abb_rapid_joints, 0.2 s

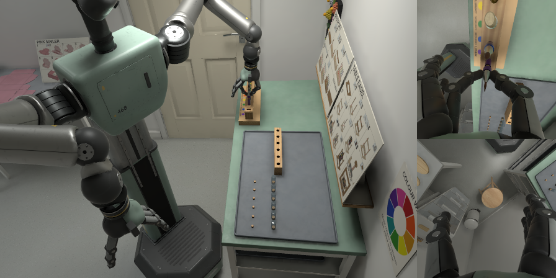R joints 138 43 -131 112 -73 29 61, 488 -273 424, 0 0 -100, 0 100 0, 126, tips 0 -75 145, 23 74 147, 0 74 147, -23 74 147. L joints 70 126 -107 115 -59 -1 -66, 97 596 174, -7 -5 -100, 79 61 -8, 7, tips 0 14 144, 23 -78 144, 0 -11 146, -23 -78 145. Torso joints 930. Base. Camera 932 -333 1114, -57 43 -70, 69 71 -12
T_ROB_R: MoveAbsJ [138.3,43.4,-131.2,112.3,-73.2,28.9,60.7], vmax, fine, tool0;
T_ROB_R: g_MoveTo 126.1;
T_ROB_R: Set_thumb [0.0,-75.3,145.1];
T_ROB_R: Set_index [23.0,73.6,146.7];
T_ROB_R: Set_middle [0.0,73.6,146.7];
T_ROB_R: Set_ring [-23.0,73.6,146.7];
T_ROB_L: MoveAbsJ [70.4,126.0,-107.3,114.9,-59.3,-0.7,-65.8], vmax, fine, tool0;
T_ROB_L: g_MoveTo 7.4;
T_ROB_L: Set_thumb [0.0,13.7,144.2];
T_ROB_L: Set_index [23.0,-78.3,144.5];
T_ROB_L: Set_middle [0.0,-11.4,146.0];
T_ROB_L: Set_ring [-23.0,-78.4,144.6];
Set_torso [929.7];
Set_base [0.0,0.0,0.0];

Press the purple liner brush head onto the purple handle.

T_ROB_L: MoveAbsJ [70.5,125.3,-108.6,114.4,-58.1,-1.1,-65.9], vmax, fine, tool0;
T_ROB_L: g_MoveTo 0.0;
T_ROB_L: Set_thumb [0.0,-5.7,134.8];
T_ROB_L: Set_index [23.0,-79.1,144.5];
T_ROB_L: Set_middle [0.0,19.5,128.1];
T_ROB_L: Set_ring [-23.0,-78.5,144.5];
Set_base [0.1,-0.1,0.0];
